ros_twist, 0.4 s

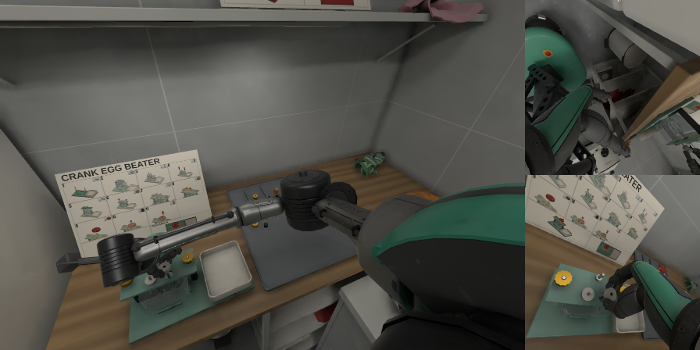R 455 -5 1003, 0 0 -100, 88 -48 0, 18, tips 15 29 124, 23 60 125, 6 63 125, -10 43 56, -22 42 51. L 275 231 834, 37 -91 18, -12 15 98, 96, tips 15 12 123, 21 -106 124, 4 -106 125, -13 -107 122, -28 -104 102. Base. Head -34 36. Camera 75 -49 1501, 67 -45 -59, -56 -83 0

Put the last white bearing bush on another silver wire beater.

right_twist: {linear: {x: -0.003, y: -0.001, z: -0.055}, angular: {x: 0.00, y: 0.00, z: 0.00}}
right_gripper: {position: 0.003}
right_thumb: {thumb_x: 0.000, thumb_y: 0.000, thumb_z: 0.000}
right_index: {index_x: 0.000, index_y: 0.000, index_z: 0.000}
right_middle: {middle_x: 0.000, middle_y: 0.000, middle_z: 0.000}
right_ring: {ring_x: 0.000, ring_y: 0.000, ring_z: 0.000}
right_little: {little_x: 0.000, little_y: 0.000, little_z: 0.000}
left_twist: {linear: {x: 0.000, y: 0.000, z: 0.000}, angular: {x: 0.00, y: 0.00, z: 0.00}}
left_gripper: {position: 0.096}
left_thumb: {thumb_x: 0.000, thumb_y: 0.000, thumb_z: 0.000}
left_index: {index_x: 0.000, index_y: 0.000, index_z: 0.000}
left_middle: {middle_x: 0.000, middle_y: 0.000, middle_z: 0.000}
left_ring: {ring_x: 0.000, ring_y: 0.000, ring_z: 0.000}
left_little: {little_x: 0.000, little_y: 0.000, little_z: 0.000}
cmd_vel: {linear: {x: 0.000, y: 0.000}, angular: {z: 0.000}}
head: {pan: 0.00, tilt: 0.00}
